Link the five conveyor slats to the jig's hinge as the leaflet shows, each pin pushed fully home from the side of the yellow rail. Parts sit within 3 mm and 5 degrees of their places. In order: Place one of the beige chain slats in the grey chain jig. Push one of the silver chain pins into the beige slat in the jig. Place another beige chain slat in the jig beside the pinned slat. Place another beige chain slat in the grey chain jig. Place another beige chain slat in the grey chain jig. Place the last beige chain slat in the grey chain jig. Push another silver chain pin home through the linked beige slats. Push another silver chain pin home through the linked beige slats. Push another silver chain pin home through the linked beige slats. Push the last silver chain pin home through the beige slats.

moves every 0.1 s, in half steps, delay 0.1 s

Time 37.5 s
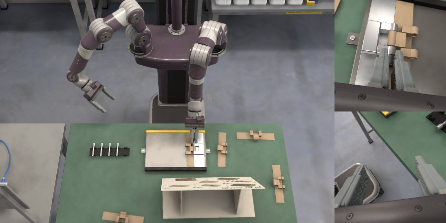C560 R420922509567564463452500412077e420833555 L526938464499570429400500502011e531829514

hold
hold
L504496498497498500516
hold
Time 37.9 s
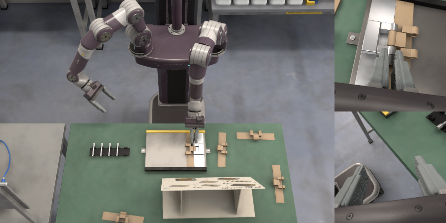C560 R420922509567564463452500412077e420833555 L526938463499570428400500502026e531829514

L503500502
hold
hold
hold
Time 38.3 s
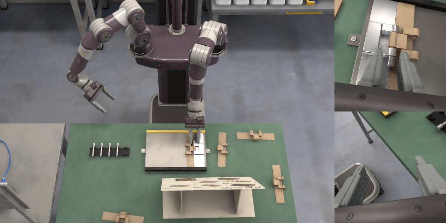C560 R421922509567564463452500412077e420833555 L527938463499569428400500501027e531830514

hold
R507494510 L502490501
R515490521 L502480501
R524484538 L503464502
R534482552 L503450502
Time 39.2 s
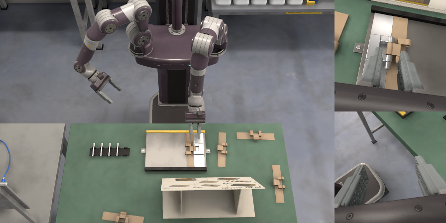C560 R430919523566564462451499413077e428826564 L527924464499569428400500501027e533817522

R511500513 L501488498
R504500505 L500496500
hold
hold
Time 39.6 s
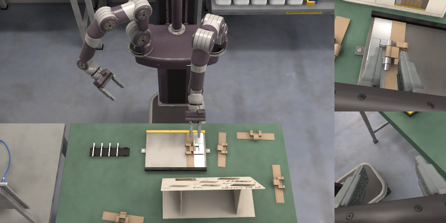C560 R431920526567564462451500413077e427824564 L526922463499570428400500501027e533815523

L503498502 B501500499
B507500492
B519499478
B532497462
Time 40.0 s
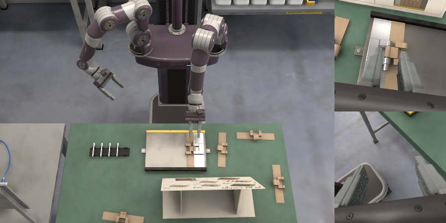C560 R430919526566564461450500413077e426824563 L524922462498569428400500503027e531815518

B543495448
B552494439
B557493432
B559493429
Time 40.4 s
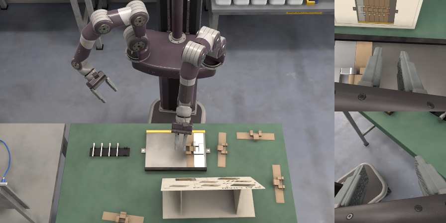C560 R417919519559564451437500423077e418824556 L500922441486569429402500519027e514815494

B557493432
B553494437
B545495446
B534496459
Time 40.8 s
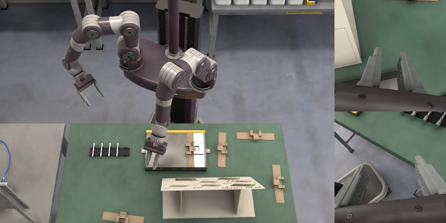C560 R398920513547564440421500438077e409824551 L462922419472570434408500540027e492815472

B522498474
hold
hold
hold
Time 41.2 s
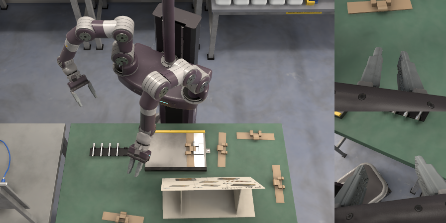C560 R395919514545564438419500442077e407824550 L454922417468570435410500544027e486815467

hold
hold
hold
hold
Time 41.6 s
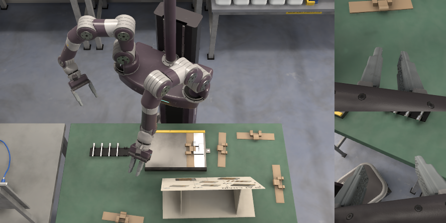C560 R395920513545564438419500442077e407824550 L454922417468570435410500544027e486815467

hold
L505498504500500500540
L512498504500496500540
L524498505500490500540
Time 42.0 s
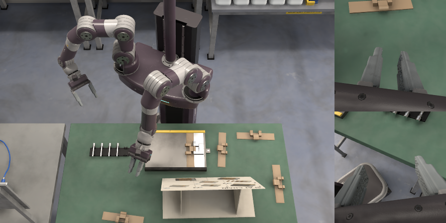C560 R395919514545564438419500442077e407824550 L455922417469570435410500544048e486815467

L543496512499480502514
L559494518499472502500
L571494522498466499500
L578494522498464499500
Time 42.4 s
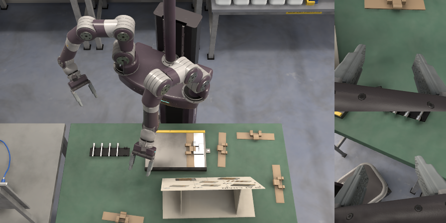C560 R395919513545564438419500442077e407824550 L464921420479569431404499529077e486813470

L579494524497462500500
L577494524497462500500
L578494525498462499500
L578494525498462499500
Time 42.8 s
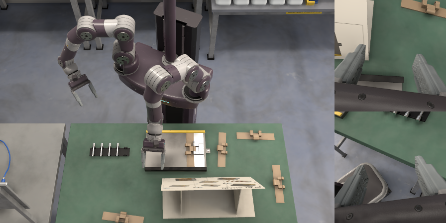C560 R395919513545564438419500442077e407824550 L480920425498568427400499502077e487812472

L578496525498462499500
L578496525498462499500
L578496525498462499500
L579498528500462497500
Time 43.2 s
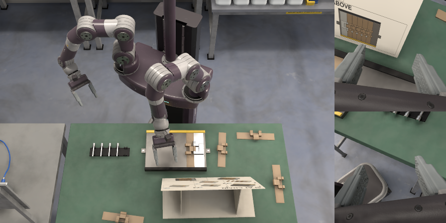C560 R395919513545564438419500442077e407824550 L497919430518568429403499474077e488811473

L579500528500464497500
L580500529498462499500
L579502528498462499500
L577502530498462499500
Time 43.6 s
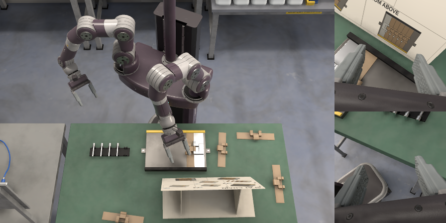C560 R395919513545564438419500442077e407824550 L513919436537567436414499449077e490812471

L577504530500462497500
L576506531500462497500
L576508531500462500500
L576508531500464500500
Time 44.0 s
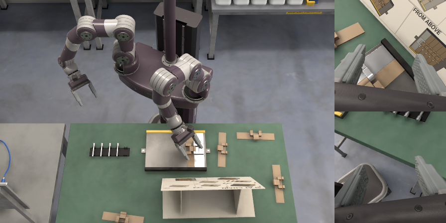C560 R395919513545564438419500442077e407824550 L531921443556566450433499425077e494814466

L576508531500464497500
L575508533500462497500
L572510533500462497500
L572510533498462499500
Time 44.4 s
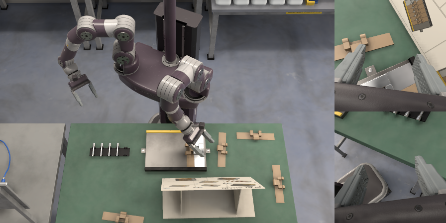C560 R395919513545564438419500442077e407824550 L545922449566566464453500412077e502817459

L572508533500464500500
L572510533501464498500
L569516531500464497500
L559522528500470497500
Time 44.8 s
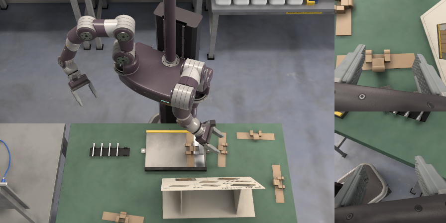C560 R395919514545564438419500442077e407824550 L562925456575565486481500402077e515820452

L534524518500482500500
L512524507500492500500
L502516501
hold
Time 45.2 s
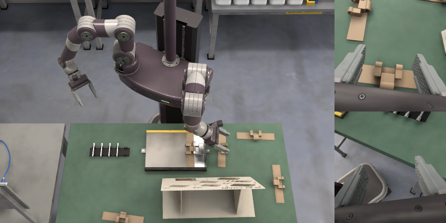C560 R395919513545564438419500442077e407824550 L566930458576564492490500400077e520826448

hold
hold
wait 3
L500500500
Le498500516
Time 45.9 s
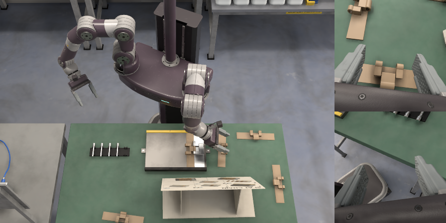C560 R395919513545564438419500442077e407824550 L566930458576564492490500401077e520826448

Le500500517
hold
hold
L502508501
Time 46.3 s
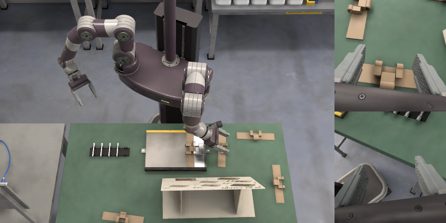C560 R395919513545564438419500442077e407824550 L566931458576564492490500401077e520826450

L501516498
L502528497500498500500
L502536497
L502536497
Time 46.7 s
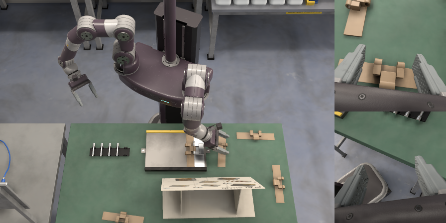C560 R395919513545564438419500442077e407824550 L567937458576564493491500400077e520832447

L501530498
L500524500
L499518502
hold
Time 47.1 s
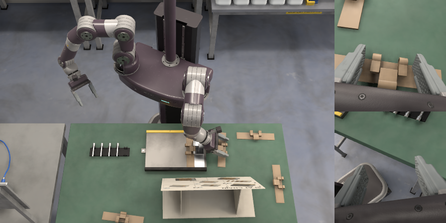C560 R395919513545564438419500442077e407824550 L567942457576564493491500400077e520838445

hold
hold
L502500501500498500468
hold
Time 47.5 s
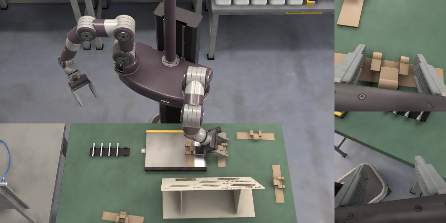C560 R395919513545564438419500442077e407824550 L566942458576564493491500400060e520838445

hold
hold
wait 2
L502470501
L500440500502498501500
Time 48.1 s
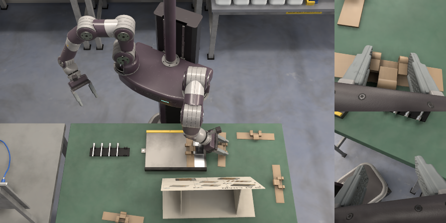C560 R395919513545564438419500442077e407824550 L566940457576564493491500400057e520836446

L495430504500486503500
L490436507500474503500
L482460507499466504500
L478482506500462507500
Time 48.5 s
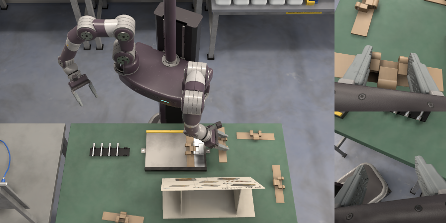C560 R395919514545564438419500442077e407824550 L563927459574567508511499401057e520820451

L478496506500460507500
L478498506500460507500
L478498506498460506500
L477498508497460508500
